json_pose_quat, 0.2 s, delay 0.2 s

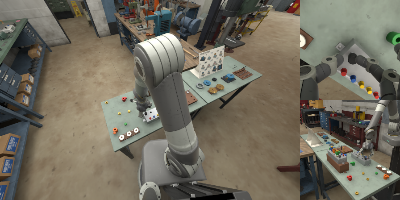R 443 162 109, 4 -2 -100, 89 -46 5, 23, tips 0 -25 175, 30 95 176, 0 21 177, -30 95 176. Base. Camera 14 149 866, 59 -5 -81, -9 -100 0
{"arm": {"position": [0.443, 0.162, 0.109], "rotation": [0.020, 0.853, 0.521, 0.014], "gripper": 0.023, "thumb": [0.000, -0.025, 0.175], "index": [0.030, 0.095, 0.176], "middle": [0.000, 0.021, 0.177], "ring": [-0.030, 0.095, 0.176]}, "base": [0.000, 0.000, 0.000]}

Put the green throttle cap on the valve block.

{"arm": {"position": [0.416, 0.255, 0.098], "rotation": [0.019, 0.860, 0.510, 0.010], "gripper": 0.032, "thumb": [0.000, -0.029, 0.176], "index": [0.030, 0.121, 0.160], "middle": [0.000, 0.026, 0.178], "ring": [-0.030, 0.121, 0.160]}}
